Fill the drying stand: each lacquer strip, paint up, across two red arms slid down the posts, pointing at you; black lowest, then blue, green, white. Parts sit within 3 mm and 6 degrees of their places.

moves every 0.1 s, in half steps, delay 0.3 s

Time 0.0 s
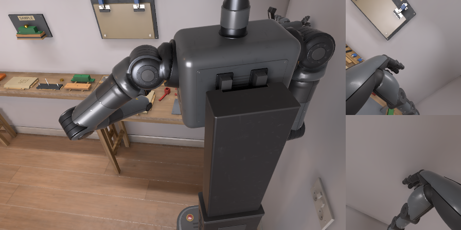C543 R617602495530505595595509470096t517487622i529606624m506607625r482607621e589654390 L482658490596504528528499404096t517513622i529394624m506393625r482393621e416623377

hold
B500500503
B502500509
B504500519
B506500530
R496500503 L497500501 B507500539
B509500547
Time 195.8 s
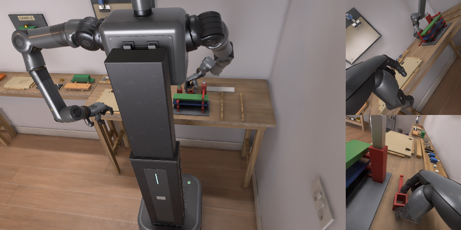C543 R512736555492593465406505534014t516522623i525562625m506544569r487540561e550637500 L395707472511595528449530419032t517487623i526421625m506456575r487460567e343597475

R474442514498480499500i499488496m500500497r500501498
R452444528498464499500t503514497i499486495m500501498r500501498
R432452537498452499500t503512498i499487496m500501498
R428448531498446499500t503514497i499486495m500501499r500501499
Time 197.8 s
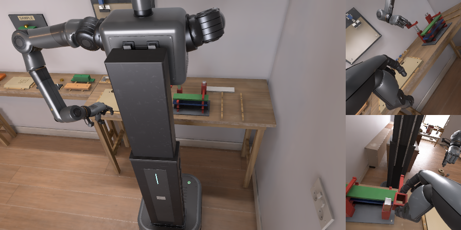C543 R485690539535593491455508411014t516523623i525562625m506545563r486543556e538607522 L395707472511595528449530419032t517487623i526421625m506456575r487460567e343597475

R500500500499500502500i499488496
hold
hold
R511500496498496499500
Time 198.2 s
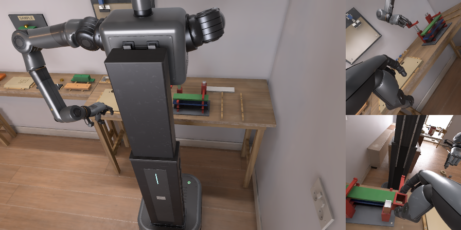C543 R485690538535593490457507410015t517521624i525562625m506545563r486543556e538607522 L395707472511595528449530419032t517487623i526421625m506456575r487460567e343597475

R521504492498492499500
R527508489497490501500
R527512489496490500500
R521518492
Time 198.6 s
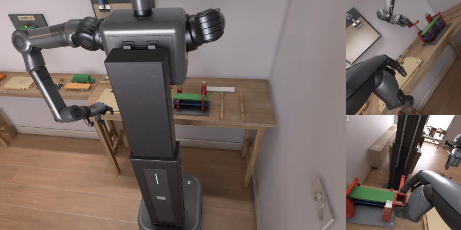C543 R487690538536593490459506409015t517521624i525562625m506545563r486543556e539607522 L395707472511595528449530419032t517487623i526421625m506456575r487460567e343597475

R511524496
R503522499500498500500
R498516499
hold
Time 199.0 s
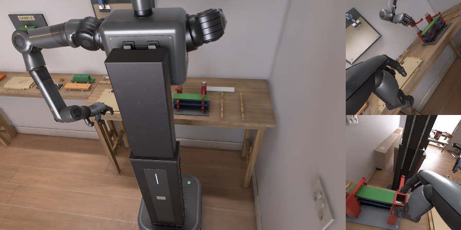C543 R492693536536593490464505407015t517521624i525562625m506545563r486543556e541608521 L395707472510595528449530419032t517487623i526421625m506456575r487460567e343597475

hold
hold
R500510500
R500522500
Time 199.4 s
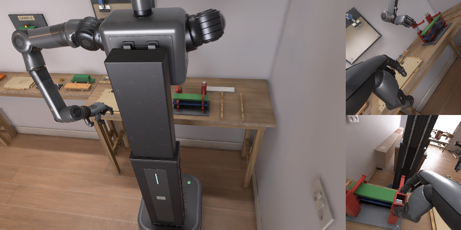C543 R491696536536593491464505407015t517521624i525562625m506545563r486543556e540610521 L395707472511595528449530419032t517487623i526421625m506456575r487460567e343597475

R501530498
R500534500
R500534500
R500528500t502513498i499489496
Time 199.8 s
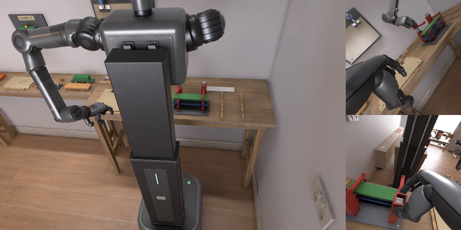C543 R492699536536593491464505407015t517521624i525562625m506545563r486543556e539611521 L395707472511595528449530419032t517487623i526421625m506456575r487460567e343597475

R498520499
R500514500
hold
hold
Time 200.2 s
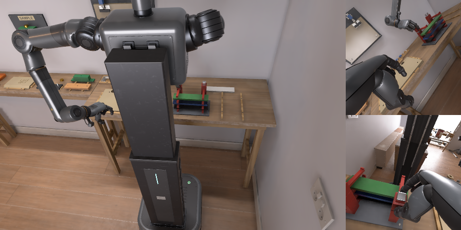C543 R492706536536593490464504407015t517521624i525562625m506545563r486543556e536616519 L395707472511595528449530419032t517487623i526421625m506456575r487460567e343597475

Rt502515497i499486495
Rt502517496i499484494
Rt501514497i499487496
R500502500t501505499i500496499
Rt500499500i500501500
Rt500498500i500501500
R500504500t500498500i500502500
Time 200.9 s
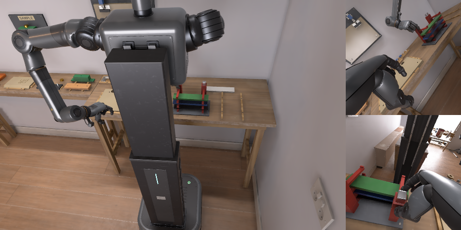C543 R492707536536593491464505407015t517522624i525562625m506545563r486543556e535617519 L395707472511595528449530419032t517487623i526421625m506456575r487460567e343597475

Rt500498500i500503500
Rt501495500i501508500m500500502r500499502
Rt500491500i502517500m500499506r500499505
R498500499t500487500i503525499m500498507r500497506
R496486500t499485500i503530498m500499507r500498506
R490466502500502500500t500485500i503525498m500500506r500499505
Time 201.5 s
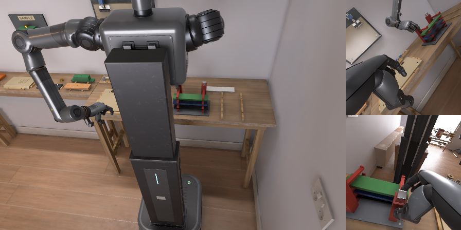C543 R492707536536593491464504407022t518517624i525566624m506545564r487542557e535617519 L395707472511595528449530419032t517487623i526421625m506456575r487460567e343597475

R483444508500504500500t500492499i501508500r500500504
R483432512500510500500t500498500i500497502
R509444518500530500500i499493502
R536464521499548502500
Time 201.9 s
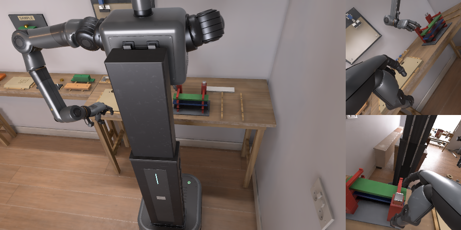C543 R490702536536593490464504407056t517499624i528600623m506543573r487540565e535615520 L395707472511595528449530419032t517487623i526421625m506456575r487460567e343597475

R557486524499558502500
R564498523500560500500
R565502521502560501500
R563504521502558501500
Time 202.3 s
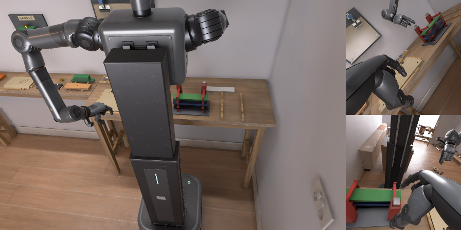C543 R493692540532593482441504419053t517499624i528594625m506543574r487540566e544609520 L394708472511595528449530419032t517487623i526421625m506456575r487460567e343597475

R562504522500558500500
R562502522500558500500
R563502521502558501500
R564502519502558501500
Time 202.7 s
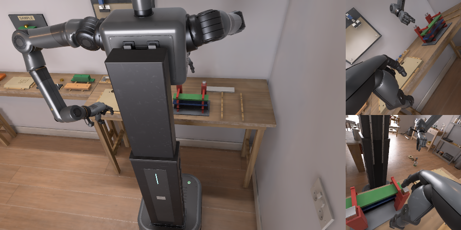C543 R507692545520593470412504453053t517499624i528593625m506543574r487540566e561609513 L395707472511595528449530419032t517487623i526421625m506456575r487460567e343597475

R564502519502558501500
R563502521502560501500
R560508519502560501500
R556514517500558500500
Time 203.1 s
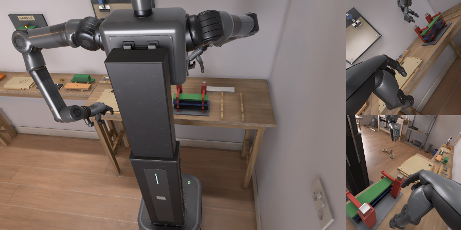C543 R520693549506594465400504496053t517499624i528593625m506543574r487540566e574609503 L395707472511595528449530419032t517487623i526421625m506456575r487460567e343597475

R553522514501556498500
R551528515503558499500
R547532513503558499500
R547534513503558499500
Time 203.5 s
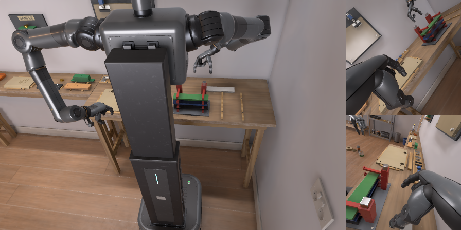C543 R533695553490594467408504540053t517499624i528593625m506543574r487540566e583608492 L395707472511595528449530419032t517487623i526421625m506456575r487460567e343597475

R545536512503558499500
R541540510501558498500
R541544510501560498500
R539544511503560499500
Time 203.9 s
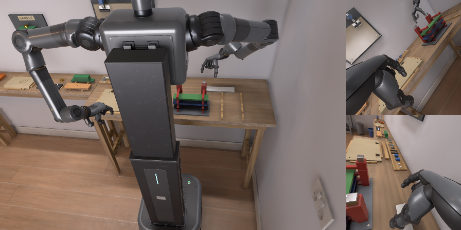C543 R543702557477594475434504575053t517499624i528593625m506543574r487540566e588609482 L395707472511595528449530419032t517487623i526421625m506456575r487460567e343597475

R537546511503558499500
R536548508501558498500
R532548508501554498500
R530544507501550498500
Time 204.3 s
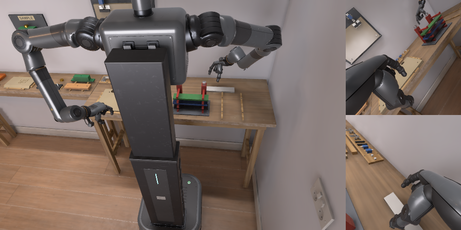C543 R552711560469594488474504596053t517499624i528593625m506543574r487540566e590612475 L395707472511595528449530419032t517487623i526421625m506456575r487460567e343597475

R525538507501544498500
R519532507501536498500
R512522503501524498500
R506514501501514498500
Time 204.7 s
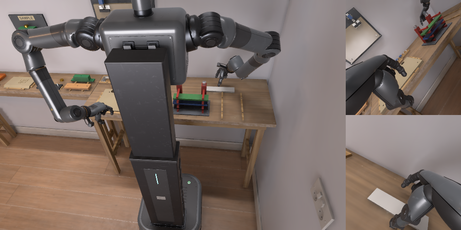C543 R560722562467595502517504598053t517499624i528593625m506543574r487540566e588619472 L395707472511595528449530419032t517487623i526421625m506456575r487460567e343597475

R504508502500508500500
hold
hold
hold
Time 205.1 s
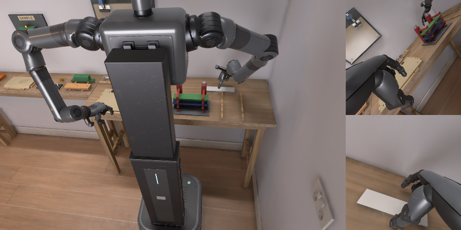C543 R562726563468595506529504595053t517499624i528593625m506543574r487540566e587621472 L395707472511595528449530419032t517487623i526421625m506456575r487460567e343597475

R494520504t500503500i500496500
R486540507
R482550505t500503500i500496500
R484548506t500503500i500496500
R488538503t500503500i500496500
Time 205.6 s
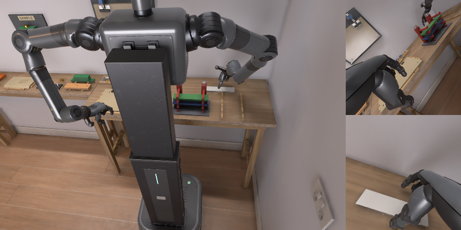C543 R562727563468595506530504595052t517500624i528593625m506543574r487540566e586623472 L395707472511595528449530419032t517487623i526421625m506456575r487460567e343597475

R491526500501502498500t500503500i500496500
R496512500t500503500i500496500
Ri500496500
Rt500502500i500495500
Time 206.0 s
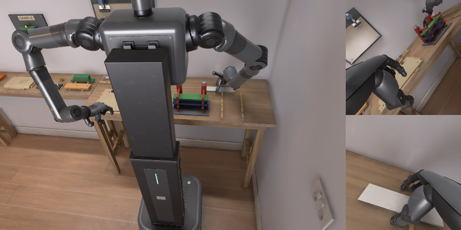C543 R559737564468595506530504595045t517504624i527587625m506543574r487540566e579633472 L395707472511595528449530419032t517487623i526421625m506456575r487460567e343597475

Rt500502500
Ri500495500
Rt500502500i500495500
Rt500502500i500495500
Rt500502500i500495500
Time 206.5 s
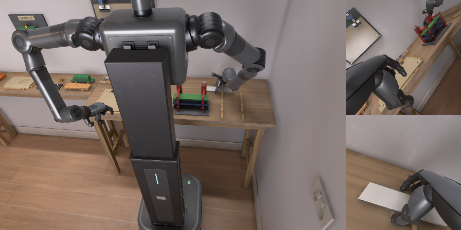C543 R558739564469595507531503595039t517507624i527582625m506543574r487540566e578634472 L395707472511595528449530419032t517487623i526421625m506456575r487460567e343597475

Rt499503500i499495500
Ri499494500
Rt500503500i500494500
Rt500503500i499494500
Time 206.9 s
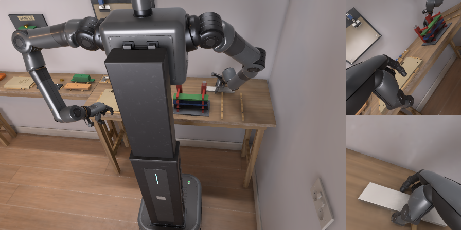C543 R558739564469595507531503595035t517509624i526577625m506543574r487540566e578634472 L395707472511595528449530419032t517487623i526421625m506456575r487460567e343597475

Rt500504500i499494500
Ri499494499
Rt501513498i499486496m500500498r500501498
Rt501522497i498479493m500500497r500500497
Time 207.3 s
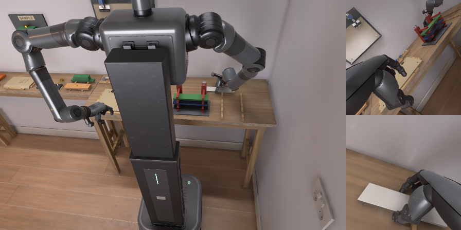C543 R558739564469595507531503595030t517511624i526572626m506543574r487540566e578634472 L395707472511595528449530419032t517487623i526421625m506456575r487460567e343597475

R500500500t502525496i498477492m500500497
R502486501t502526495i498476492m500500497r500500497
R500468500m500500497r500500497
R494444495t505526496m500500497r500500497
R487424490t505518498i498483495m500500497r500500497
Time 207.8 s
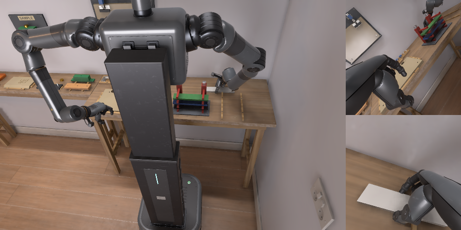C543 R558739564469595506531504595028t516512624i526570625m506544572r487540564e578634472 L395707472511595528449530419032t517487623i526421625m506456575r487460567e343597475

R479404479t506520497i498481494m500500497
R470394470t505523496i498478493m500500497r500501497e545394503
R463390465501500498500t505526495i498476492m500500497e537396497
R458390463m500501498e527408490
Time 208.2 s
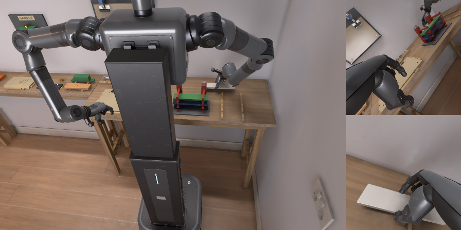C543 R557727563469595507531503595028t514513623i526570625m506544568r487540560e586623473 L395707472510595528449530419032t517487623i526421625m506456575r487460567e343597475

R446400455499498497500m500501498r500501499
R435412445t505525496
R422436435
R413458426501500498500
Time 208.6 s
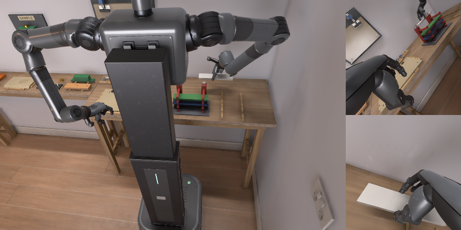C543 R549704556470595508531502595028t516513623i526570625m506544565r487541557e594601472 L395708472511595528449530419032t517487623i526421625m506456575r487460567e343597475

R408486422e498516504
R408504424499498497500
R414518429
R423528433
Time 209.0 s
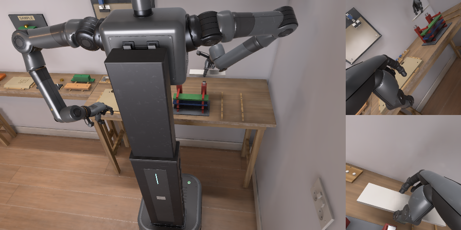C543 R533690542472596508531501595028t516513623i526570625m506545563r487542557e596593467 L395707472511595528449530419032t517487623i526421625m506456575r487460567e343597475

R440534448500500500500
R458538463501500498500
R477534478
R489528490e489522508
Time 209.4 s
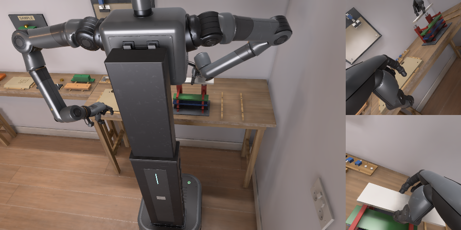C543 R514693527474596507530501595028t516513623i526570625m506545563r487542557e594604471 L395707472511595528449530419032t517487623i526421625m506456575r487460567e343597475

R496516498e496506509
hold
hold
hold
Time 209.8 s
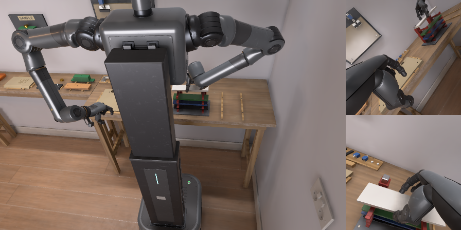C543 R508701521475596507530501595028t516513623i526570625m506545563r487542557e590614473 L395707472511595528449530419032t517487623i526421625m506456575r487460567e343597475

R504510502497502501500
R505522503495504502500
R505526503495504502500
R504522502496502500500
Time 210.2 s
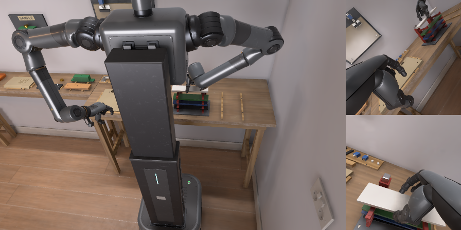C543 R508701521474596507530501595028t516513623i526570625m506545563r487542557e590614473 L395707472511595528449530419032t517487623i526421625m506456575r487460567e343597475

R502518501
R500512500
R500506500
hold
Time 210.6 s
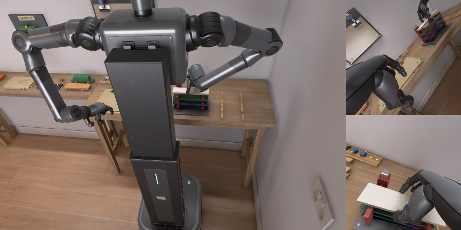C543 R509706522474596505532504595028t516513623i526570625m506545563r487542557e589616473 L395707472511595528449530419032t517487623i526421625m506456575r487460567e343597475

hold
Rt503513499i499488497
R500504500t500499500i500499500
Ri500501500
Rt500499500i500502500
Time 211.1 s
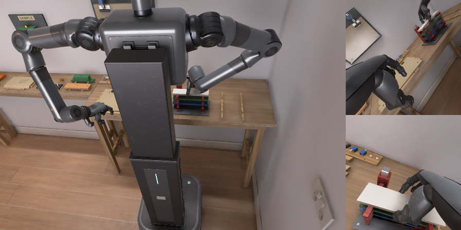C543 R509708522474596504532504595028t516512623i526570625m506545563r487542557e589617473 L395707472511595528449530419032t517487623i526421625m506456575r487460567e343597475

R500500500t500499500i500502500
Rt500498500i500502500
Rt501494500i501511500m500499504r500499504
R502498501t501490500i502516500m500499507r500499505
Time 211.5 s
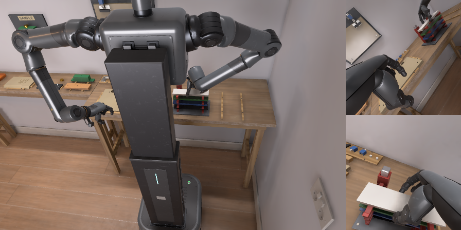C543 R509709522474596504532505595032t516510624i526572625m506545563r487542557e589617474 L395707472511595528449530419032t517487623i526421625m506456575r487460567e343597475

R504484500t501493500m500498507r500499505
R507468499t501498500m500500506r500499506
R510448498t500502500m500501505e516462494
R514432498500502500500e520450490
R530424503499506502500r500500502e526434477
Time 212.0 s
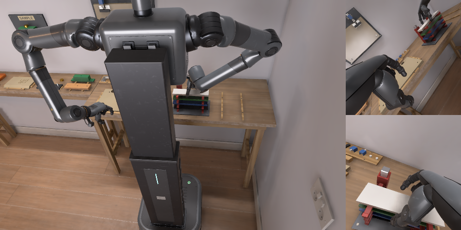C543 R509707522474596504532505595047t517501624i527587625m506543570r487541561e589616473 L395707472511595528449530419032t517487623i526421625m506456575r487460567e343597475

R551426508502512501500m500500501r500500501e528424464
R578444512502520501500
R601466516502524501500
R611478517502526501500
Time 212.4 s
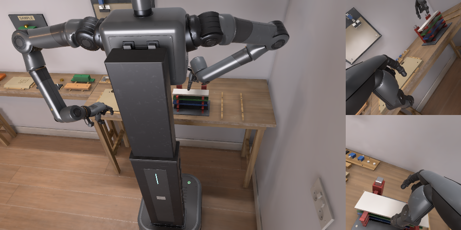C543 R513694522473596505534505594047t517503624i527589625m506544574r487540566e594605470 L395708472511595528449530419032t517487623i526421625m506456575r487460567e343597475

R613478517504528502500
R611478517504528502500
R611478517502526501500
R610478516502526501500
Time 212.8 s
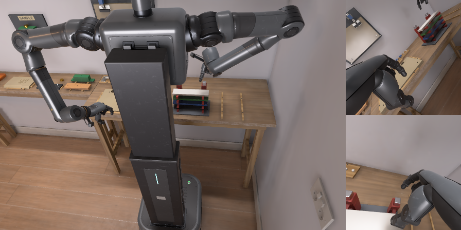C543 R534684525474596511550504587046t517503624i527589625m506544575r487540567e598588458 L395707472511595528449530419032t517487623i526421625m506456575r487460567e343597475

R611476517504528500500
R611476517503528499500
R611478518503528499500
R611478518503528499500
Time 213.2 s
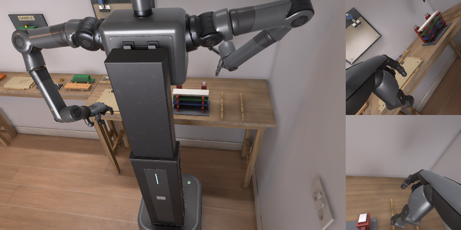C543 R558679529475595518566503575046t517503624i527589625m506544575r487540567e597574448 L395707472511595528449530419032t517487623i526421625m506456575r487460567e343597475

R609478518503526499500
R605478516503524499500
R594480515503522499500
R576482511503520499500
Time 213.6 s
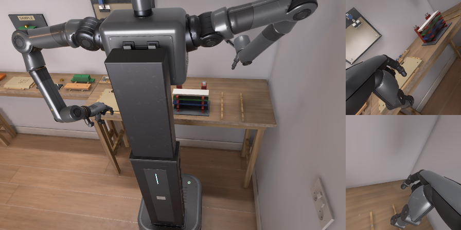C543 R583674532480595525580502559046t517503624i527589625m506544575r487540567e594567444 L395707472511595528449530419032t517487623i526421625m506456575r487460567e343597475

R560488508503516499500
R543492507501512498500
R526494506501508498500
R514496502
